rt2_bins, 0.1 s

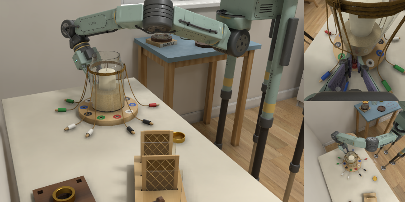R 734 -51 58, -21 65 -73, 95 30 -2, 13. Base. Camera 966 988 522, -35 -83 -44, -92 38 2

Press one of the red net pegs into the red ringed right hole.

0 128 128 127 128 128 132 241 128 128 128
